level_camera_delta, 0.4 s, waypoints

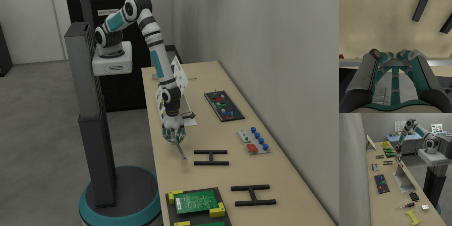R -22 911 1323, 0 100 0, -64 0 -77, 16, tips 0 -21 147, 18 -8 146, 6 16 144, -6 8 141, -18 -1 145. Base. Camera 977, -2 50 87, 100 5 0

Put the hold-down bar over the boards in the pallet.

R522401507485482488485t499512494i487511492m506488497r501497498l512490495 B500500500
